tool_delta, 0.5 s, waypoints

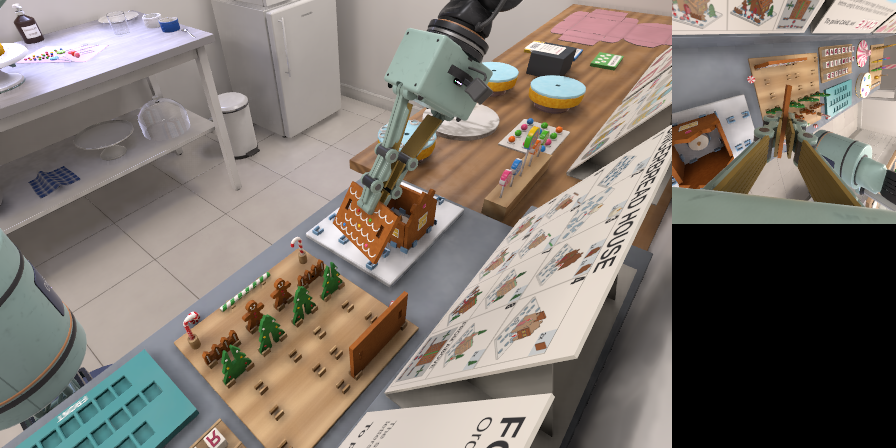R 38 407 500, -47 80 -37, -73 -59 -35, 7. Base. Camera 1494, -4 67 74, 100 6 0

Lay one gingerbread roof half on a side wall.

R434414472486514465501 B500500500
